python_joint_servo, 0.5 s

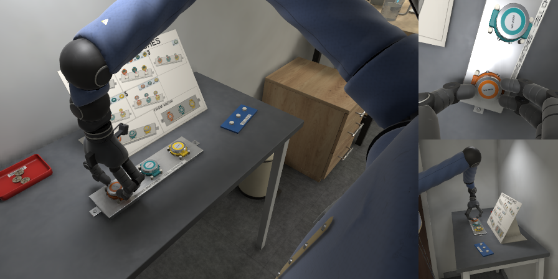R joints 116 12 -114 114 -63 16 -4, 629 77 918, 1 0 -100, -97 -25 -1, 36, tips 0 -31 159, 15 28 161, -15 28 161. Torso joints 608. Base. Camera 109 281 1511, 51 -56 -65, -74 -68 0
arm.servo_j([2.032, 0.206, -1.988, 1.989, -1.104, 0.274, -0.072])
arm.gripper.move(0.036)
arm.move_thumb(0.000, -0.031, 0.159)
arm.move_index(0.015, 0.028, 0.161)
arm.move_middle(-0.015, 0.028, 0.161)
torso.move(0.608)
base.move(0.000, 0.000, 0.000)

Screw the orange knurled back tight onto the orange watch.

arm.servo_j([1.967, 0.226, -1.913, 1.979, -1.194, 0.248, 0.875])
arm.gripper.move(0.021)
arm.move_thumb(0.000, -0.020, 0.155)
arm.move_index(0.015, 0.020, 0.157)
arm.move_middle(-0.015, 0.019, 0.157)
